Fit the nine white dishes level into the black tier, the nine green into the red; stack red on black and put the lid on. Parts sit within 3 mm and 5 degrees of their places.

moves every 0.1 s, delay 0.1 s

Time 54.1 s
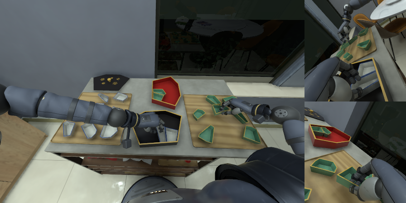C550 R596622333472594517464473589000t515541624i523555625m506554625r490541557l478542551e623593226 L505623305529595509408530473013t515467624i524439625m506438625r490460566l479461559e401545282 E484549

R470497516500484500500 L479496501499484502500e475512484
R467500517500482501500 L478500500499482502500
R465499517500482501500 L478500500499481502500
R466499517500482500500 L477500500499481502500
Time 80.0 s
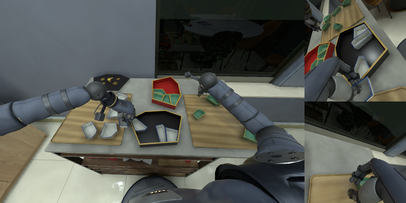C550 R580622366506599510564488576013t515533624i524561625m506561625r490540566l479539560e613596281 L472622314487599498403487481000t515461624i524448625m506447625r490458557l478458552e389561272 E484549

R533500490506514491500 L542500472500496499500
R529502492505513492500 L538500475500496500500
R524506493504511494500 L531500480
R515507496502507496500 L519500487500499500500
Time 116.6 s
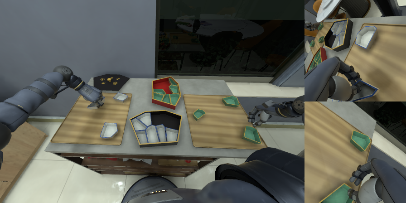C550 R632624316496597477516523596014t515533624i524561625m506561625r490540566l478539560e626589227 L421623344500597523412489547000t515460624i524446625m507446625r490457556l478459551e390569271 E484549

L500500496499506500500
hold
hold
hold
R499504500 L499505499501501500500
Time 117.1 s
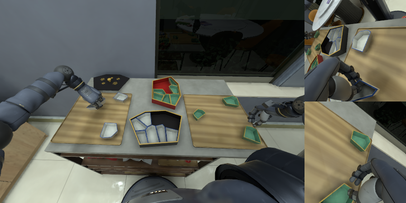C550 R632624316496597477516523596014t515533624i524561625m506561625r490540566l478539560e626589227 L421624343501597522415489552000t515460624i524446625m507446625r490457556l478459551e390569271 E484549

R498508500500501500500 L498510499501502499500
R499511500 L498514499e501503500
R499513500 L500516500
R500513500 L500515500
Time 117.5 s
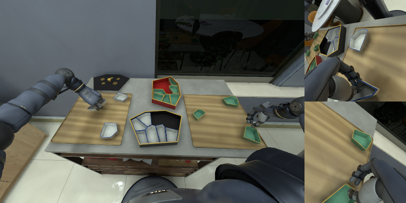C550 R631628316496597477517523596014t515533624i524561625m506561625r490540566l478539560e625590226 L420628342502597523416490553000t515460624i524446625m507446625r490457556l478459551e391571271 E484549

R500513500 L500513500
R500510500 L500509500501500500500
R500508500 L500507500
R500506499 L499505499
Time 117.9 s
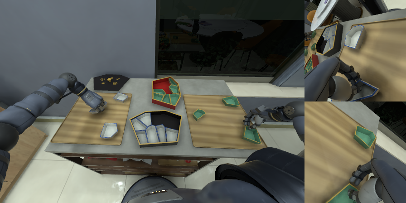C550 R631633317496597477517523596014t515533624i524561625m506561625r490540566l478539560e624591226 L420634342502597524416489553000t515460624i524446625m507446625r490457556l478459551e391574271 E484549

R500504500 L500503500
L500501500
R500500500
Rt500503500i500497500m500495500 Lt501490497i499505498m499505498
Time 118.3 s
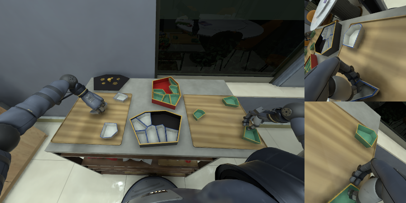C550 R631635317496597477517523596014t515533624i524561625m506561625r490540566l478539560e624591225 L420635342502597524416489553000t515460624i524446625m507446625r490457556l478459551e391574271 E484549

Rt500504500i500496500 Lt500497499i500502499m500502499
Ri500496500m500494500 Lt500501500i500499500m500499500
Rt500504500i500495500m500494500 Lt500502500i500498500m500498500
Ri500495500m500494500 Lt500503500i500496500m500497500
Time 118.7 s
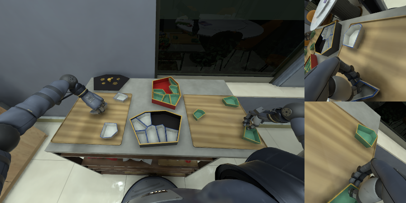C550 R631635316496597477517523596004t515537624i524556625m507554626r490540566l478539560e624591225 L420635342502597524416489553002t515462624i524445625m507445625r490457556l478459551e391574271 E484549

Rt500504500i500495500 Lt500504500i500496500m500496500
Rt500502500i500499500m500498499 Lt500505500i500495500m500494500r500502504l500500503
Rt501507497i499498498m499496497r500501499l501500499 Lr500501504l500501503
Rt501513495i498496497m499494496r500500497l501500497 Lr500502507l501502506
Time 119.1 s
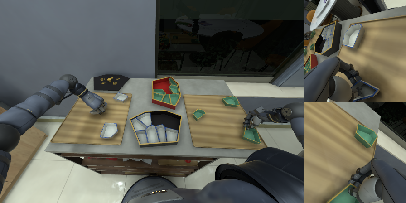C550 R631635316496597477517523596000t515538624i524553625m507552626r490540566l479539559e624591225 L420635342502597524416489553012t515467624i524440625m507439625r490459559l478459553e391574271 E484549

Rt501514495i499495498m499493496
Rr500500497l501500497 Lr500500503l500500503
Rt501512496i499494498r500500497l501501497 Lm499500500r500500502l500500502
Rr500500497 Lr500500502
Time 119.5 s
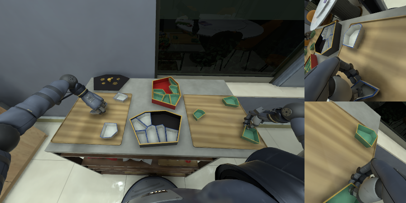C550 R631635316496597477517523596000t515539624i524553625m506552625r490540561l479539555e624591225 L420635342502597524416489553014t515467624i524439625m507438625r490460564l478460558e391574271 E484549

Rr500500497l500500498
Rr500501497l500500498 Lr500500501l501500501
R500498500 L500499500
R500489500 L500492500
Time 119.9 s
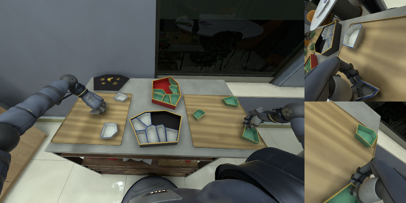C550 R631635316495597477517523596000t515539624i523553625m506552625r491541558l479540553e624591225 L420635342502597524416489553014t515467624i524439625m506438625r490460566l479461560e391574271 E484549

R500478500r499501498l500501499 L500484500
R500472501500501500500 L500478500500499500500
R500472503500503500500 L501477500500497499500
R501482508499507500500r500502499l500501499 L503481502499493499500
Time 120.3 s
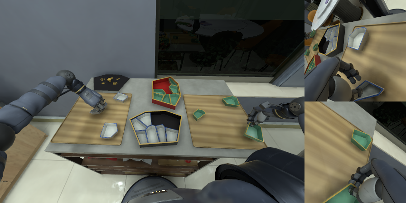C550 R631624317495597478519523595000t515539624i523553625m506552625r490541556l479541552e625589227 L420626343502597524415489551014t515467624i524439625m506438625r490460566l479461560e390571271 E484549

R502494514499511500500 L505486503499489498500
R503500518500514500500e507493516 L507493504500485498500e492497493
R504501520500517500500 L507498505500482497500
R503500520500518500500 L507500504500482497500
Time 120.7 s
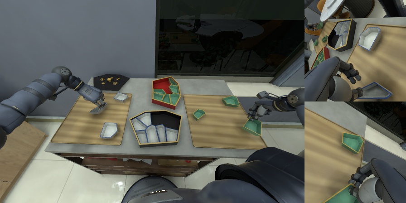C550 R632622324490597478538524589000t515539624i523553625m506552625r490543556l478542551e628586234 L423622344500597523405492532014t515467624i524439625m506438625r490460566l479461560e387569268 E484549

R503500521500518499500 L507500504500482497500
R503501521500517499500 L508500504501481497500
R503501521500517500500 L508500505501481497500
R503500521500518500500 L508500505501482497500
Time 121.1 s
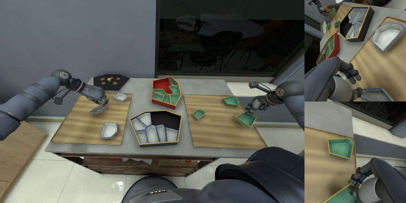C550 R633623334485597481561524576000t515539624i523553625m506552625r490543556l478542551e630583244 L426622346497597524400496504014t515467624i524439625m506438625r490460566l479461560e384571264 E484549

R503500520500518500500 L508500505502482497500
R503500517500515500500 L507500504502481497500e492499490
R502500513500511499500 L508500504502481497500e493497492
R501499507501506499500 L508499504502482497500
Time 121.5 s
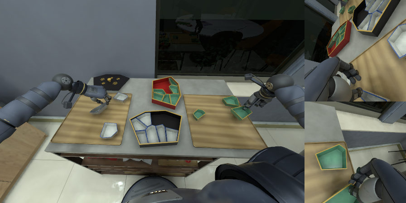C550 R635623341482597485576524560000t515539624i523553625m506552625r490543556l478542551e631578253 L430623349495597525403501475014t515467624i524439625m506438625r490460566l479461560e381572260 E484549

L508499504502482497500
L508500504502481498500
Rt500513495i499495498m500494497 L508500505502481498500
L508500505503482498500
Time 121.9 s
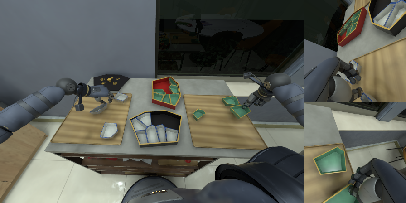C550 R635623342482597486578523559000t515539624i523553625m506552625r490543556l478542551e631578254 L433622351491596525414505449014t515467624i524439625m506438625r490460566l479461560e380571259 E484549

L508500504503482498500
L508500504503481498500
L508500504502481499500
L509500505502481499500
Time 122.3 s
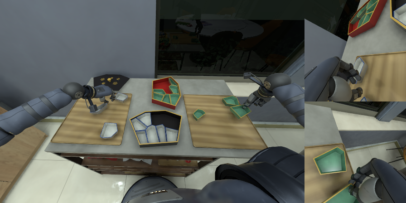C550 R635623342482597486578523559000t515539624i524553625m507552625r490543556l478542551e631578253 L436623353486596526431509428014t515467624i524439625m506438625r490460566l479461560e380572259 E484549

L509500505503481499500
L508501505503481499500
L508500505504481500500
L508499505504481500500
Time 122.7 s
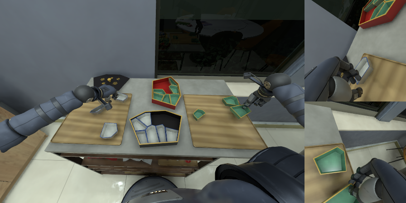C550 R635623342482597486577523559000t515539624i524553625m507552625r490543556l478542551e631578253 L440623355480595525455514412014t515467624i524439625m506438625r490460566l479461560e384577262 E484549

L508499505503481500500e515510512
L508500505503481500500e517508514
L508501505503481501500
L508501505503481501500
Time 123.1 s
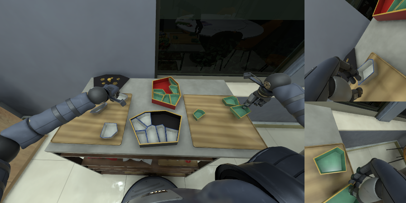C550 R635623342482597486577523559000t515539624i524553625m507552625r490543556l478542551e631578253 L443623357473593523482518403014t515467624i524439625m506438625r490460566l479461560e392582268 E484549

L509500505503482501500
L509500505503482501500
L508500506502481501500
L509500506502481502500
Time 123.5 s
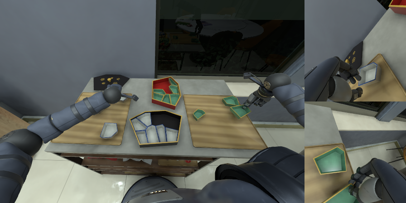C550 R635623342482597486578523559000t515539624i524553625m507552625r490543556l478542551e631578253 L446623360466592518509522403014t515467624i524439625m506438625r490460566l479461560e403586275 E484549

L509500505503482502500
L508500505503482502500e530500516
L508500505502481502500e532498516
L508500506502481503500
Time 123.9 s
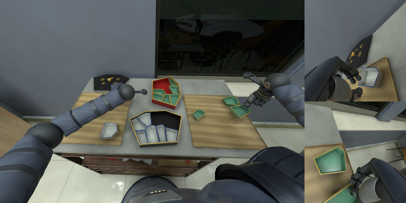C550 R635623342482597486578523559000t515539624i524553625m507552625r490543556l478542551e631578253 L450623362460591511536526410014t515467624i524439625m506438625r490460566l479461560e416586282 E484549

L509500506502482503500
L509500506502482503500
L508500506502481503500e537490512
L508500506501481502500e538482514
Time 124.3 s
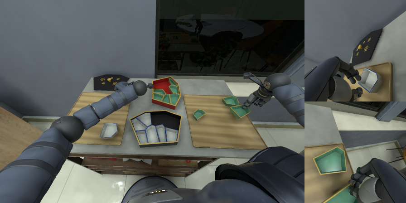C550 R635623342482597486578523559000t515539624i524553625m507552625r490543556l478542551e631578253 L453623364454589501558531425014t515467624i524439625m506438625r490460566l479461560e432584287 E484549

L508500506501482502500e540480512
L506503505501485503500e539486506
L504506503501489502500
L502505501501494501500
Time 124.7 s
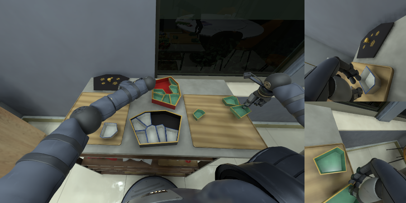C550 R635623342482597486577523559000t515539624i524553625m507552625r490543556l478542551e631578253 L456624366452587491573534440014t515467624i524439625m506438625r490460566l479461560e449578291 E484549

hold
L500500500500500500500
hold
hold
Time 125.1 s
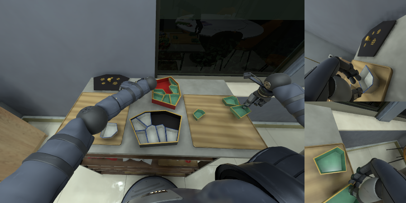C550 R635623342482597486577523559000t515539624i524553625m507552625r490543556l478542551e631578253 L456624366452587491574534442014t515467624i524439625m506438625r490460566l479461560e451578291 E484549

R500501500497496506500
R500503500495493510500 L499500500
R500506501497495507500 L499504501
R499509500499499503500 L498508501500499500500
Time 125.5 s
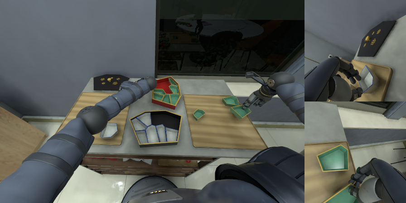C550 R634625342474594480571533563000t515539624i524553625m507552625r490543556l478542551e631577255 L456625366452587491574534442014t515467624i524439625m506438625r490460566l479461560e451578291 E484549

R499513500 L499511500
R500516499e500500499 L500513499
R500515500 L500514499
R500513500 L500512500
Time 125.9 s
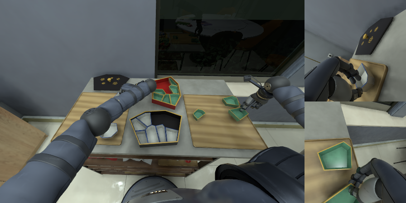C550 R634631342473594480571534562000t515539624i524553625m507552625r490543556l478542551e631577255 L456631366452587490574534442014t515467624i524439625m506438625r490460566l479461560e454580290 E484549

R500510500 L500510500
R500507500 L500508500
R500504499 L500506500
R499502499 L500504500
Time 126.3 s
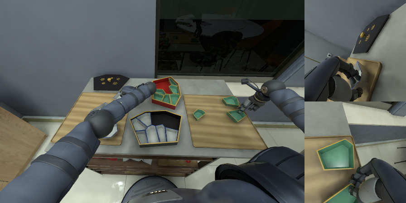C550 R634635342473594480571533562000t515539624i524553625m507552625r490543556l478542551e631578255 L456634366452587490574534442014t515467624i524439625m506438625r490460566l479461560e457582289 E484549

R499501500t500514495i499496499m499495498
hold
hold
Rt500510496i499497498m499496498 Lt500496500i500504500m500504500
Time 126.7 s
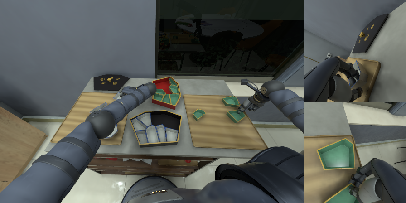C550 R634635342473594480571533562000t515539624i524553625m506552625r490543556l478542551e631578255 L456635366452587490574534442014t515467624i524439625m506438625r490460566l479461560e457582289 E484549

Rt500503499i500499499m500498499 Lt500495500i500505500m500505500
Rt500499500i500501500m500501500 L499500500t500495500i499505500m500505500
Rt500498500i500502500m500502500 Lt500495500i499505500m500505500
Rt500497500i500503500m500504500 Lt500496500i500505500m500505500
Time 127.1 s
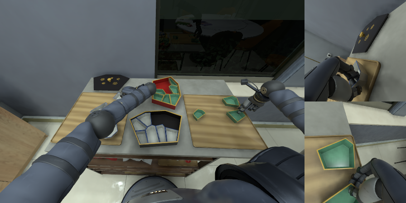C550 R634635342473594480571533562002t515537624i524555625m506553625r490543556l478542551e631578255 L456635366452587490574534442002t515462624i524445626m506444626r490460566l479461560e457582289 E484549

Rt500496500i500504500m500504500 Lt500495500i500505500m500506500
Rt500495500i500505500m500507500r500498504l500499504 Lt501496499i499502499m500502499
Rt500498500l500499503 Lt501491496i498504498m500504497r500500498l500500498
Rt500499500r500498506l501498506 Lt502485494i498506497m500506496r500500497
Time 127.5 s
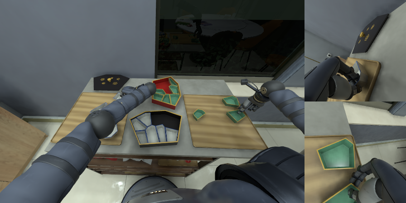C550 R634635342473594480571533562013t515533624i523560625m506560625r490541559l478541554e631578255 L456635366452587490574534442000t515460625i523447626m506446626r490460565l479461559e457582289 E484549

Ri500501501r500500504l500500503 Lm500506496r500500497l501500497
Rr500500504l500500503 Li499507497m499507496r500500497
Lr500500497l501499498
Rr500500502 Lm499507497r500500497l500500498
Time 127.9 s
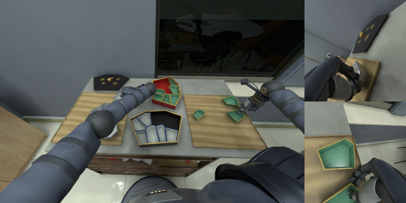C550 R634635342473594480571533562014t515532624i524561626m506561625r490541564l478540558e631578255 L456635366452587490574534442000t515460624i524447625m506446625r490460561l479460556e457582289 E484549

Rr500500502l501500501
Lt502486495r500499497l500500498
R500498500r500499501 L500498500
R500491500l500499501 L500489500r500499498l500499498
R500484499 L500478499
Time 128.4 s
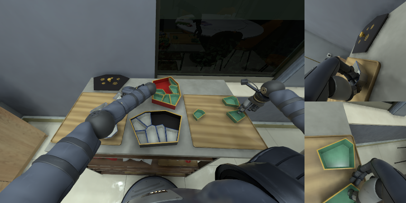C550 R634634342473594480571534562014t515532624i524561626m506561625r490540566l479540559e631578255 L456634366452587490574534442000t515460624i524447625m506446625r490459558l479460553e456581289 E484549

R499479499500499499500 L500471498500501500500
R499477499501497499500 L501470496500503500500r500499499l500499499e477488506
R499480498503493498500 L503479491500508500500e470490506
R498486495504489498500 L506491486499512500500e466498500
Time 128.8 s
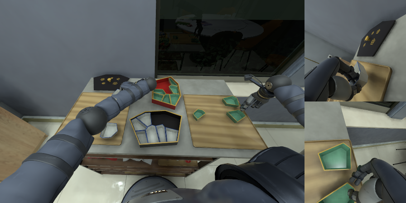C550 R634625342475595481569532565014t515532624i524561626m506561625r490540566l478539560e631578253 L456622365452587493572535440000t515460624i524447625m506446626r490458557l478459552e445577291 E484549

R497492494506486497500 L508498481499515500500r500499499e466504497
R497497493508484496500 L509500478500518500500
R497499493508483497500 L510500477500519500500
R497500493508483498500 L510500478499519500500
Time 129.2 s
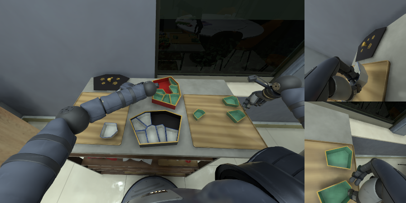C550 R633622339484598486554521581014t515532624i524561626m506561625r490540566l478539560e630584245 L460621357451587505554535424000t515460624i524447625m506446626r490457556l478458551e430579289 E484549

R498500494508483498500e495510479 L511501480499519500500
R498500493509483498500 L511501481500519500500
R498500493509483499500 L511500481500519500500
R498500493508483500500 L510500481500519500500
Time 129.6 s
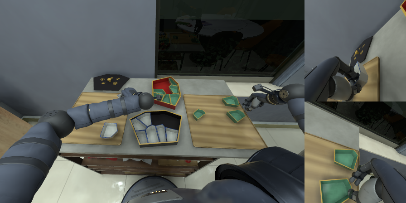C550 R633622337489599495531509595014t515532624i524561626m506561625r490540566l478539560e627589237 L465621349454587518530534411000t515460624i524447625m506446626r490457556l478458551e419580286 E484549

R498500493508483501500 L510500482500519499500
R498500493509483501500 L511500483499519499500
R498500493509483502500 L511499484499519500500
R499500493508483502500 L511500485500519500500
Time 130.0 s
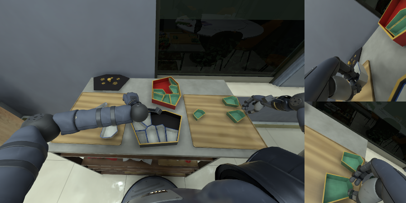C550 R632622334488599505506496600014t515532624i524561626m506561625r490540566l478539560e624593231 L470621342462587530503534406000t515460624i524447625m506446626r490457556l478458551e410579282 E484549

R499500493508483503500 L511500485500519500500
R499500493508482503500 L511500486500519500500
R499501493508482504500 L511500487500519500500
R499500494508483504500 L511500488500519499500e483492492
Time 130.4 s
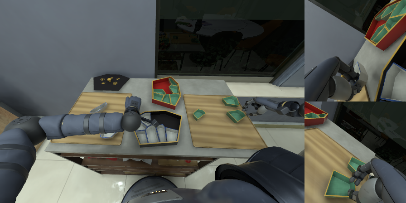C550 R631622332482597513480483596014t515532624i524561626m506561625r490540566l478539560e622597230 L476621336472587540475534409000t515460624i524447625m506446626r490457556l478458551e403577279 E484549

R499500494507483505500 L512500488500519499500e484490493
R499501494506483505500 L512500488500519500500
R499504495505486504500 L512500489500520500500
R500507496504489504500 L512499491499520500500
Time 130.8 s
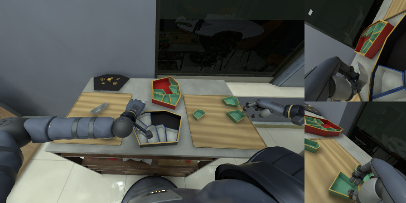C550 R630623329471594517458471586014t515532624i524561626m506561625r490540566l478539560e621599234 L482621331484587547450534420000t515460624i524447625m506446626r490457556l478458551e397574276 E484549

L512500491499519500500
R500501499501498501500 L512500491500519499500e491488496
L512500492500519499500
L512500493500519499500
